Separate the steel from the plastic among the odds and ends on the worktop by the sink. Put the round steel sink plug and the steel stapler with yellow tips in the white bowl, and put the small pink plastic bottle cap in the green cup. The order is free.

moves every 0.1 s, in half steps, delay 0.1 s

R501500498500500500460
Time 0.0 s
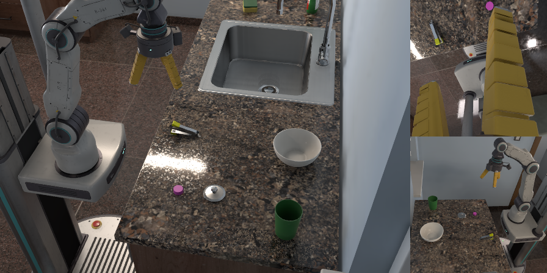C544 R463692509500600500479500402101e404660521

R502512494500500500460
R503532490500498500460
R506554487500496500460
R508570481500496500460
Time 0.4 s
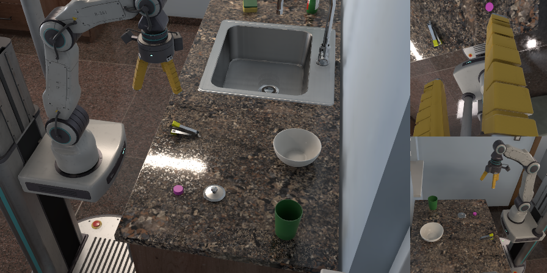C544 R463697508500600500480500402089e403660521

R509584478500492500465
R509592476500488500500
R509594476500486500500
R509596476500486500500
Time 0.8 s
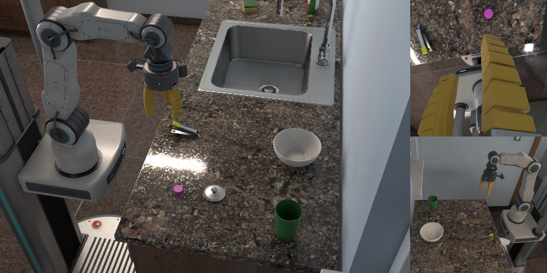C544 R465719503500600500489500401052e402660521

R509596476501484498500
R509594476501484498500
R509594478501484498500
R511596478500484500500
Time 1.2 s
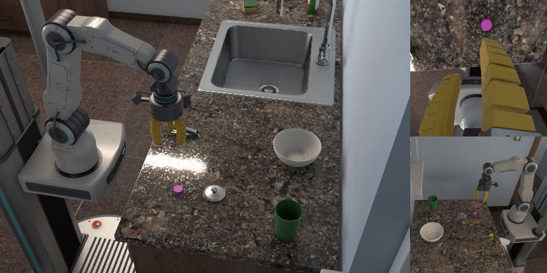C544 R467740498500600500501500400052e407661518

R511594476500486500500
R509590476501488498500
R506582479501490498500
R506572485501492498500
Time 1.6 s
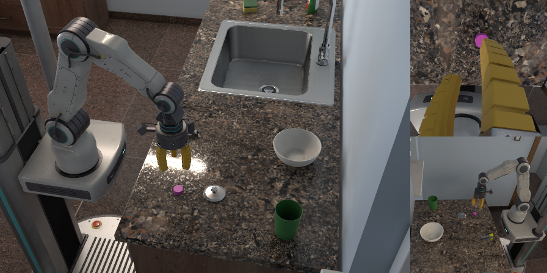C544 R469759493500600500510500400052e415664514

R505556489500494500500
R502542492500496500500
R501526496
hold
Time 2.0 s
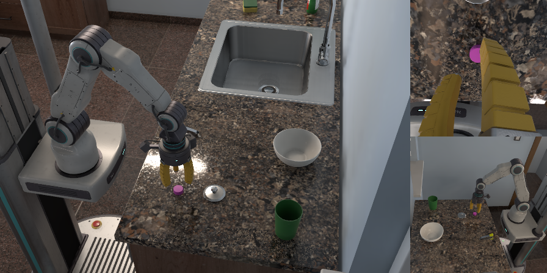C544 R470771491499600500514500401052e423668510

R500500500
hold
hold
R500512500
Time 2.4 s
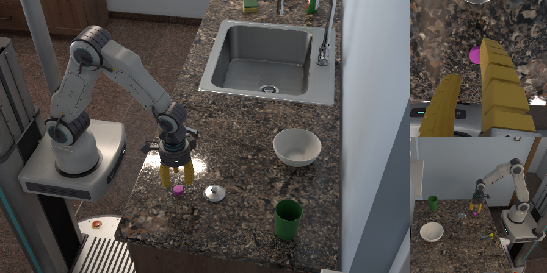C544 R470771491500600500514500401052e423668510

R500530500
R501544498
R499548498
R498538499
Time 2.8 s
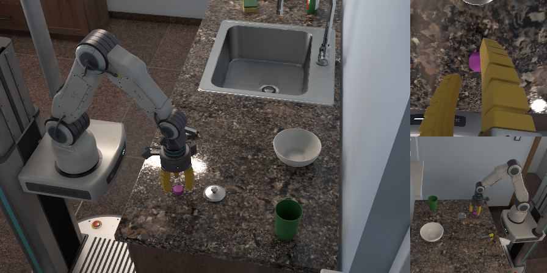C544 R470778491500600500514500401052e426669509

R500526500500500500471
R500516500
hold
R501502498
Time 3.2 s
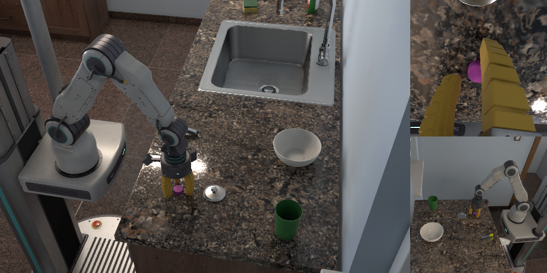C544 R470783492499600500514500401049e430672507

hold
hold
hold
hold
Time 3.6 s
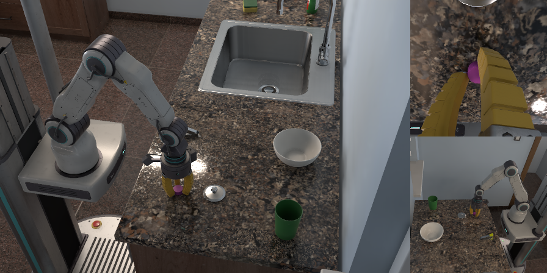C544 R470783491500600500514500401029e430672507

hold
R502480499
R508458494499500498494
R527444485497500495500
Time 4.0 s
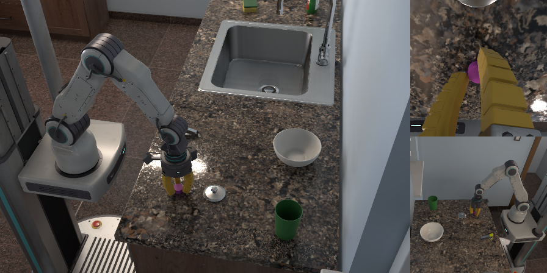C544 R471779491501600500514500401028e427670508

R549440475498502493500
R567444466497502491500
R579452459494502486500
R586462455492502483500
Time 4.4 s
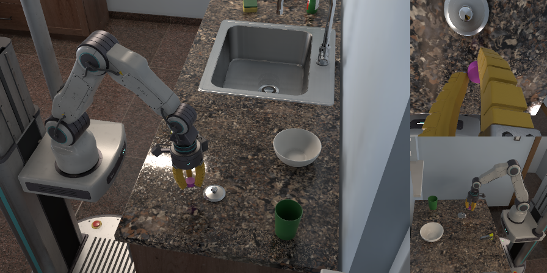C544 R485766484508600497513496401028e428671508

R589466453493502481500
R589468453491502481500
R589468453492502479500
R589470453490500478500
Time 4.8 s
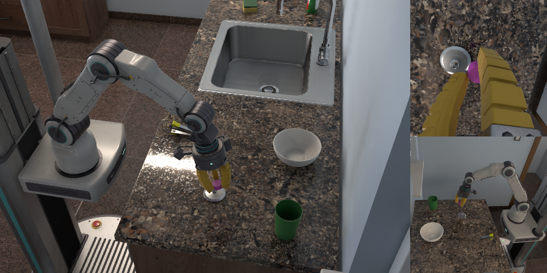C544 R504759474521597491510488401028e434676504

R589470453490500478500
R589470453492502479500
R589470453492502479500
R586470455491500481500
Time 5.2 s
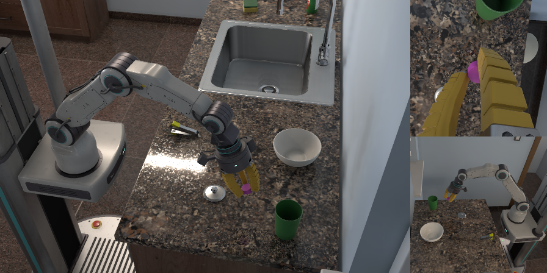C544 R522753465534593485507482402028e440682501

R584470456492500483500
R574478462494502486500
R562486466495500488500
R547498474496500493500
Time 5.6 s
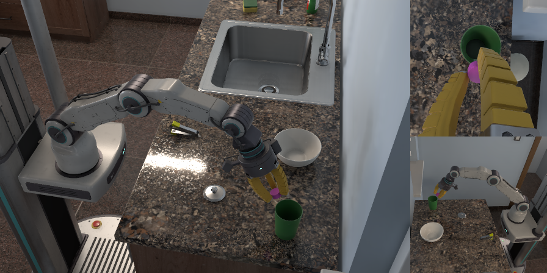C544 R541747456544587480504476403028e453699495

R532510482497500495500
R517510491
hold
hold
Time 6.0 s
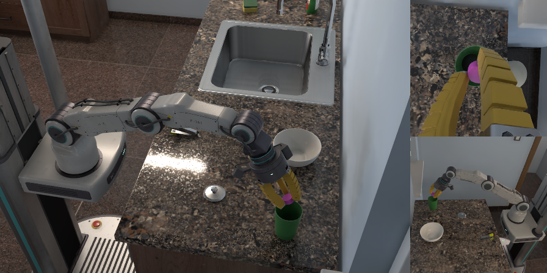C544 R545749453546586479504475403028e457708493

hold
hold
R502514499
R505528497
R505528497
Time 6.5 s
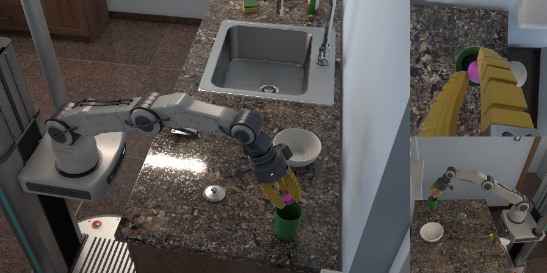C544 R546751453546586479504475403028e458708493

R505518497
R501510498
hold
R498498499
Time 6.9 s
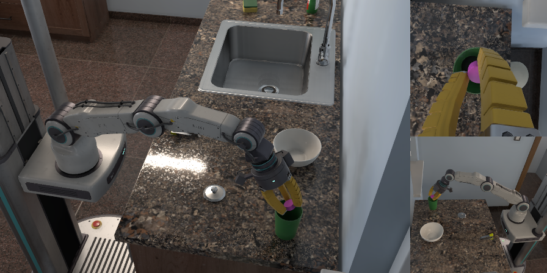C544 R546755453546586479504474403028e458709493

hold
R500500500500500500520
hold
hold
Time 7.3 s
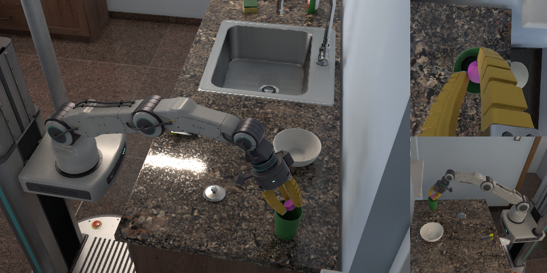C544 R546755453546586479504474403029e458709492

hold
hold
hold
hold
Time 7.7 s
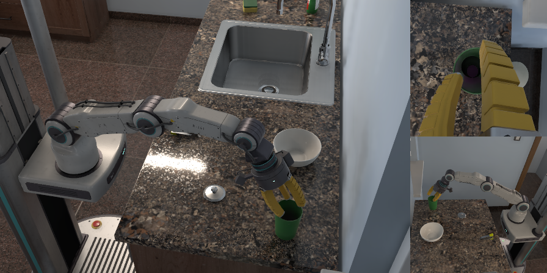C544 R547755453546586479504474403048e458710492

hold
hold
hold
R498498499
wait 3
R488486505
R475476513500500500490
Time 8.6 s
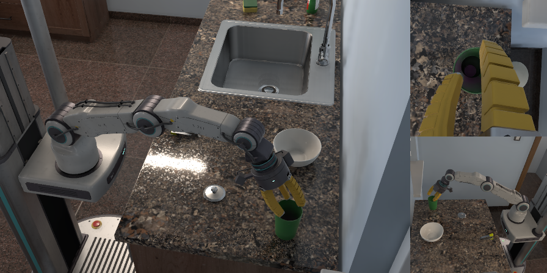C544 R546754453546586479504475403048e457707493

R460478523501500502500
R449492533503498505500
R437504542503498505500
R424516552504496507500
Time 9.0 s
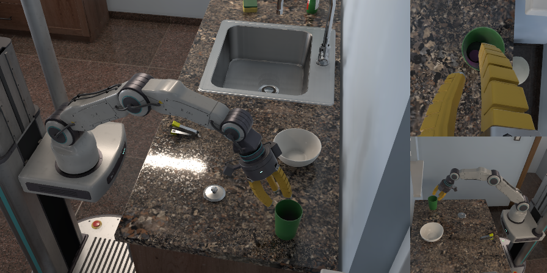C544 R535751460544587481505476403039e447690498

R418524557505496510500
R418528557505496512500
R418530557505496512500
R421530556504494514500
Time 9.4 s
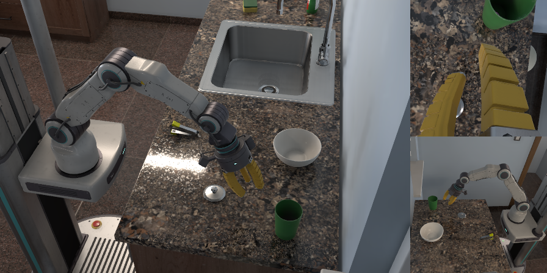C544 R517757473539591484510479403039e436677505

R421530556504494514500
R423528554505496512500
R431528548503496509500
R444528542504494507500
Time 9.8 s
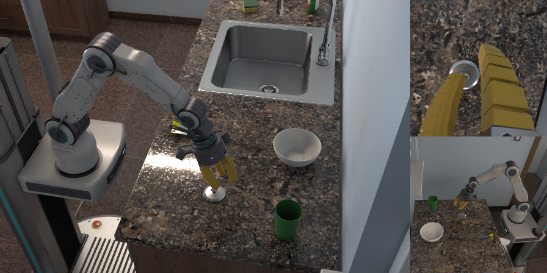C544 R501764484532594488515483403039e428670510

R462528530502496507500
R480528517503498505500
R494522507
hold
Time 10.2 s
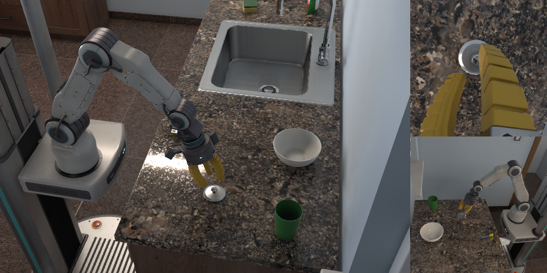C544 R495769489530595490518484403039e428670511

hold
hold
R500500500
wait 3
R507520496
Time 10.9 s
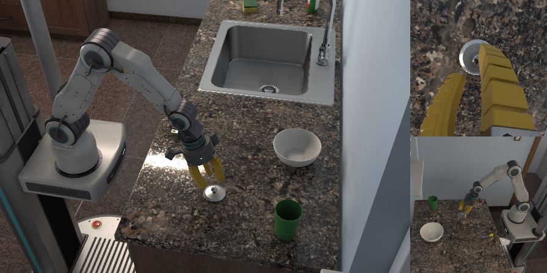C544 R495769489529595490518485403039e428670511

R514538494
R515544492
R514542494
R510532495
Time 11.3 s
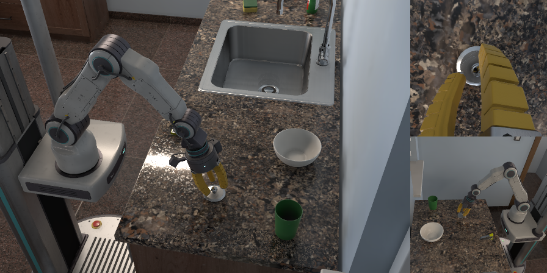C544 R498778488529595490518485403039e435675509

R507520496500500500461
R503510497
hold
R500506500
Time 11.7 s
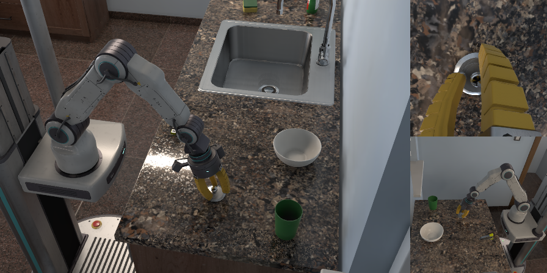C544 R499781488529595490518484403039e437676508

hold
hold
hold
hold
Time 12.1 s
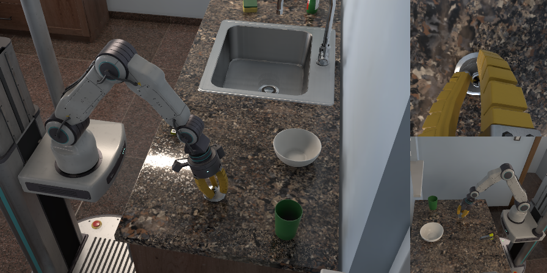C544 R499781488529595490518485403023e437676508

hold
hold
hold
R498482501
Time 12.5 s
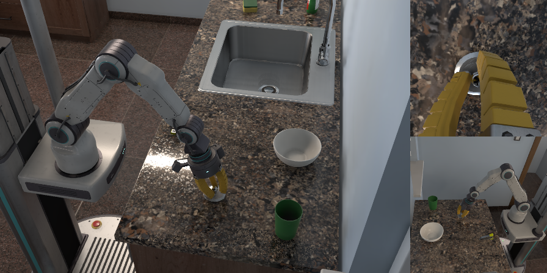C544 R499781488529595490518485403021e437676508

R498462506500498500500
R511448518501494498500
R533446531499490498500
R557450540499488496500
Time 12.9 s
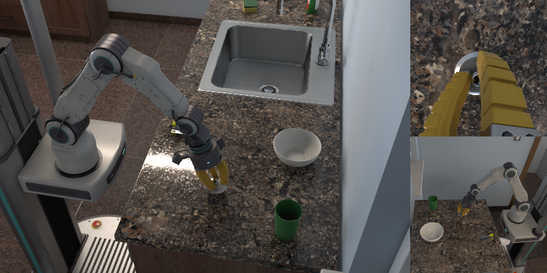C544 R501773491530595491521484403021e433674510

R576458546499486496500
R583468550500484494500
R587472553498486491500
R587474551498486491500
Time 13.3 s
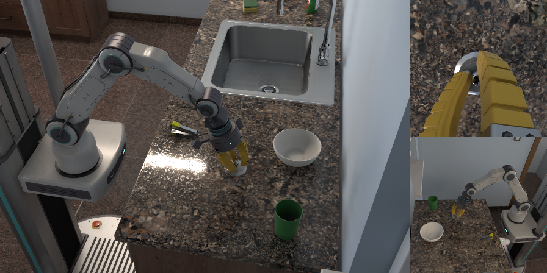C544 R520763502535593494531482407021e440677516

R587476551498488491500
R587478551499488489500
R588478549499488489500
R586480548500490492500
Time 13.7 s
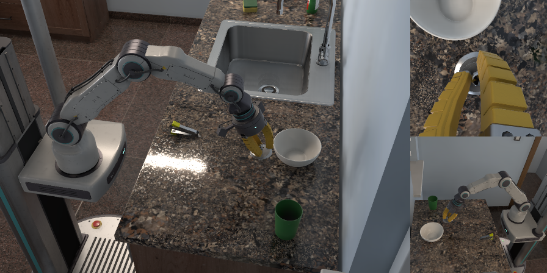C544 R537759512541591496538479410021e447683519

R584486546500492494500
R576496539500492494500
R564506531500494494500
R544514519
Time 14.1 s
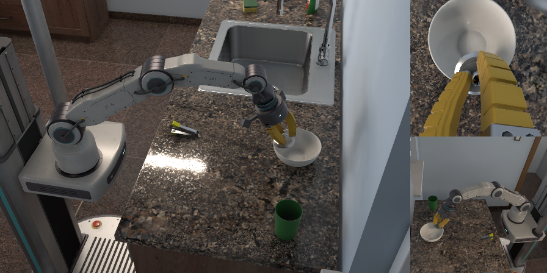C544 R556758522544590499544478413020e462704523

R527520508501498496500
R512512502
R502502499501500498500
R499496498501500498500
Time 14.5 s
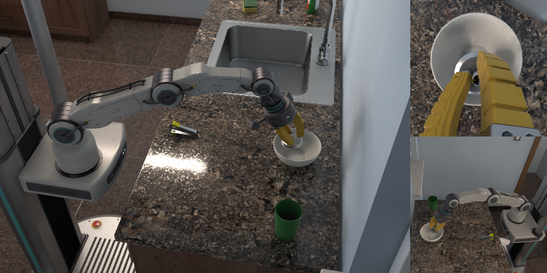C544 R560761523546589500544477413020e465710524

hold
hold
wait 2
R497498497
R497496495
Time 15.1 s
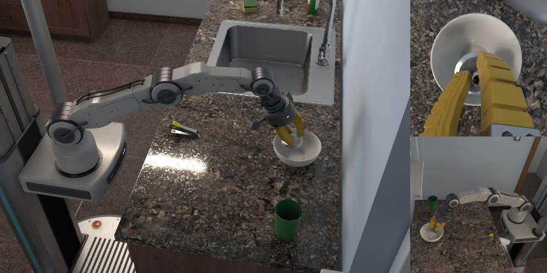C544 R560761523546589499544477413020e465709524

hold
hold
hold
R502516499
R506534500
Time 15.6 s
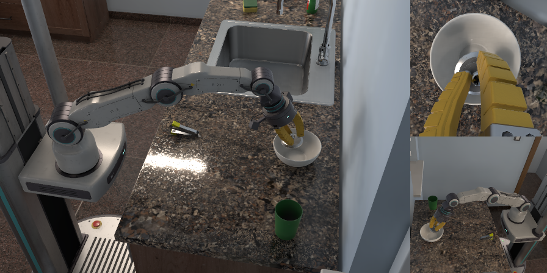C544 R560760523546589499544477413020e465710524

R511546499
R511550499
R511548499
R509540498
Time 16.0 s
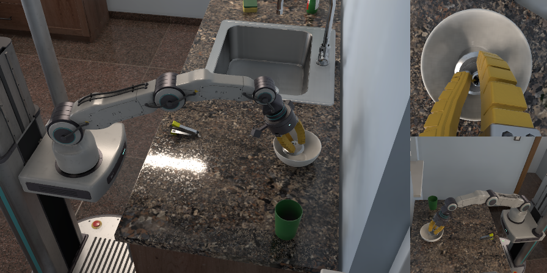C544 R562770523546589499544477413020e467715524

R507530498
R505520497
hold
hold
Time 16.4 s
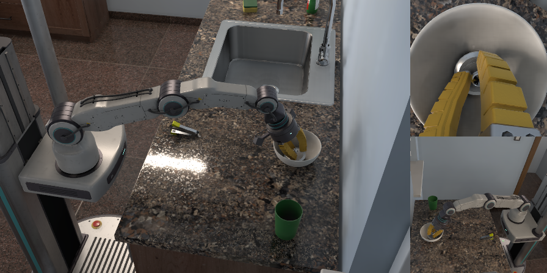C544 R564777523546589499544477413020e469721524

hold
R498500499500500500515
hold
hold
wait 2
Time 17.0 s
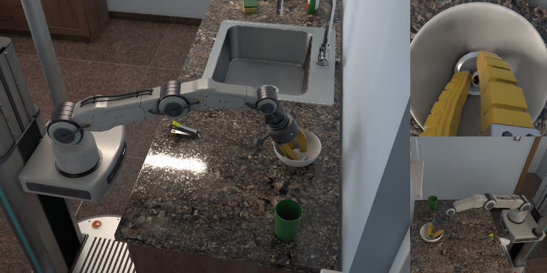C544 R564778523546589499544477413020e469722524

hold
R499498498
hold
hold
R490478497
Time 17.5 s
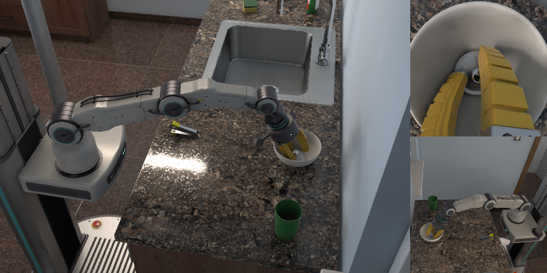C544 R564778523546589499544477413034e469722524

R482458499
R466438502500500500500
R450434508501498504526
R432436517500498506500
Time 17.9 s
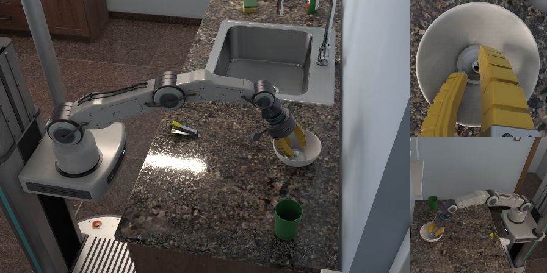C544 R559768524546589500544477413034e463705524

R418450524501496511500
R408466529500494515500
R404482534499494516500
R404492536501494519500
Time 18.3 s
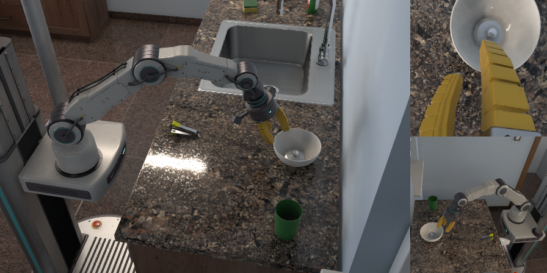C544 R540758529539592501549481415056e450686527

R404500536501492519500
R403504538498492520500
R403504538498490520500
R405506539498490520500
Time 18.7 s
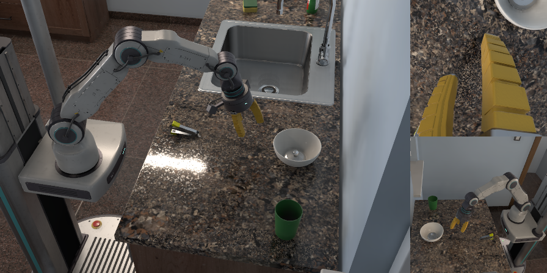C544 R522758537528596502555486417062e442679529

R405506539498490520500
R403506538498488520500
R403506538496486520500
R405504539497486518500
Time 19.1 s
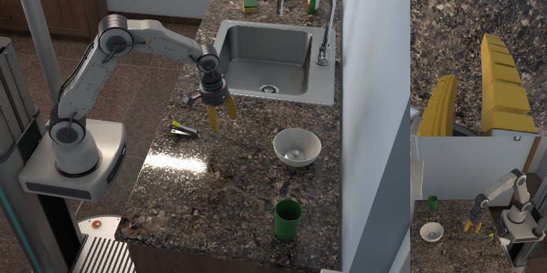C544 R498760546513599502564494423062e430670533

R410504536497486516500
R422508531497486512500
R436512525497488510500
R458518517498492508500
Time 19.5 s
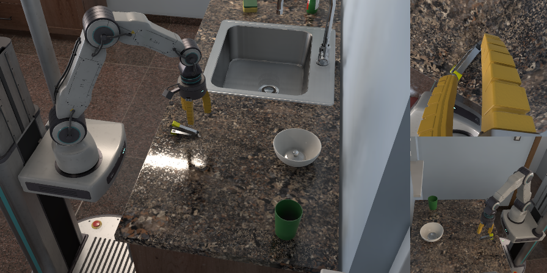C544 R479761554503600501572498431062e422667536

R477522508499494504500
R489514501
R496504499
R501500498
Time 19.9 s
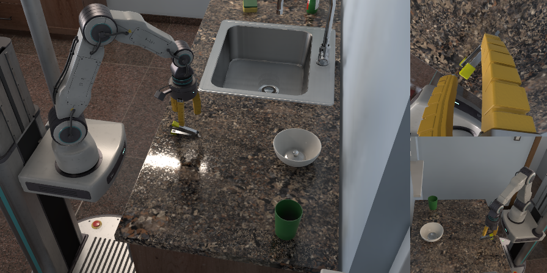C544 R474764556500600500575500433062e422667537

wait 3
R501500498
hold
R502500499
hold
hold
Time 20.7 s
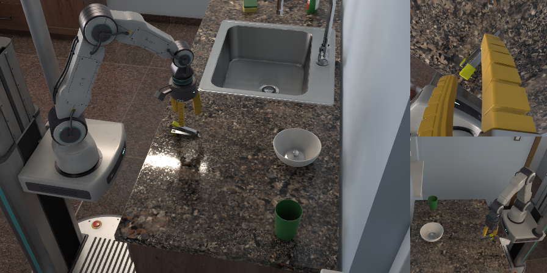C544 R475765556500600500574500433062e422667537

hold
R499516498
R499532498
R499542498500502500500
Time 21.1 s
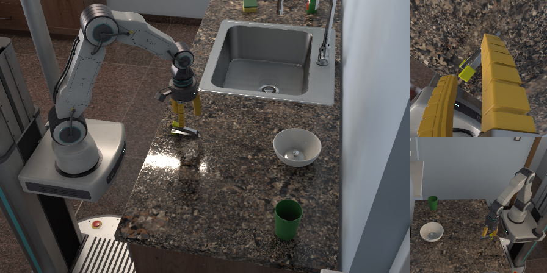C544 R474767556500600500574500433062e423667537

R499544498
R499542496500502500500
R501536496
R501524498
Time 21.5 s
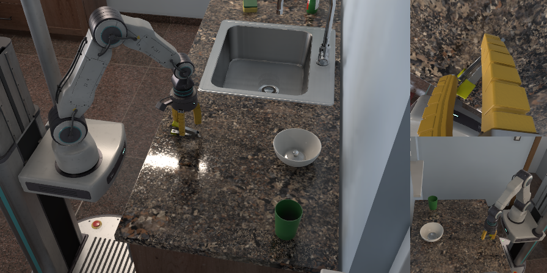C544 R475777556500600500573500432062e429671539

R499514498500500500460
R499508498500500500460
R501504498500500500460
hold
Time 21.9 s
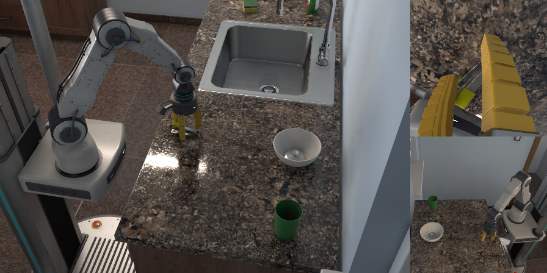C544 R474780556500600500573500432059e430672540

R501500498500500500460
R501500498500500500460
R501500498500500500460
R499500498500500500465
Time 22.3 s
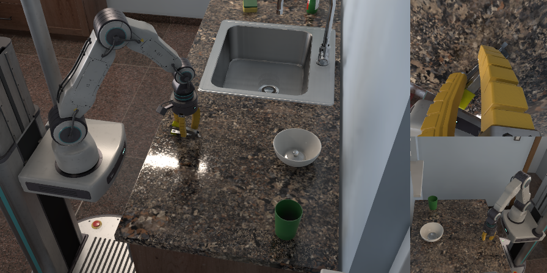C544 R475780556500600500573500432031e430672540

hold
hold
hold
hold
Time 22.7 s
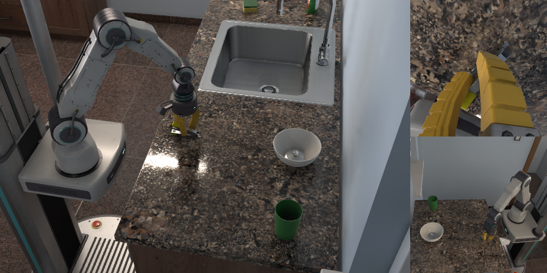C544 R474780556500600500573500432018e430672540

hold
hold
R507482498500502500500
R517464492501504498500
R536456484501510496500
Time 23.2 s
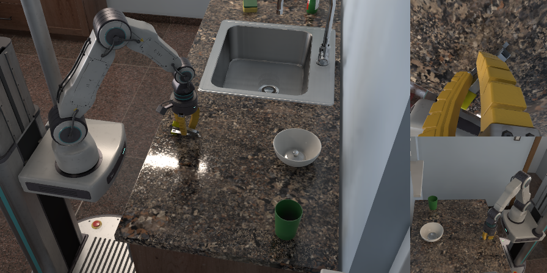C544 R476777556500600500573500431018e429671539

R559458476502516492500
R578464471503518488500
R585468467504520487500
R590472464505522485500
